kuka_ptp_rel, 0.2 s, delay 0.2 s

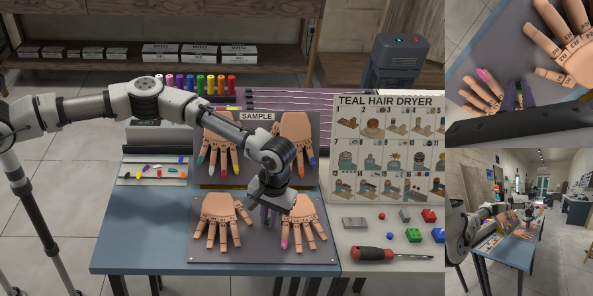R joints -30 91 95 62 -93 -86 83, 894 -8 892, 0 1 -100, -91 42 0, 13. Torso joints 651. Base. Camera 823 -661 1665, -6 77 -64, 100 9 2

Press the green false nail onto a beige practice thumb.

PTP_REL {A1 -0.20, A2 0.00, A3 -0.06, A4 0.42, A5 0.17, A6 0.20, A7 -0.22}
GRIP(27.7)
